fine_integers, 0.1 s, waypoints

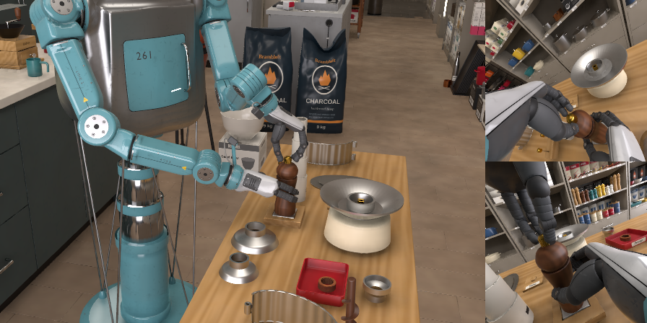R 492 134 862, 2 87 -49, 100 -1 2, 38, tips 15 21 124, 21 73 125, 4 74 126. L 492 136 958, 0 0 -100, -47 -88 0, 24, tips 15 -27 124, 24 -67 125, 6 -66 125. Base. Camera 1386 -862 1490, -67 63 -38, 68 73 2
49227,13395,86162,-15866,-15815,-9462,3764,1544,2086,12431,2115,7263,12548,386,7437,12564,49248,13557,95831,-30455,7566,69,2436,1519,-2710,12432,2374,-6660,12518,649,-6634,12529,0,0,0

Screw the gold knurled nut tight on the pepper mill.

49232,13399,86154,-15865,-15805,-9454,2280,1640,4036,12026,2067,6104,12303,362,6641,12344,49238,13537,95806,-30430,7652,64,2277,1527,-2969,12431,2373,-6461,12517,649,-6382,12531,42,-41,0
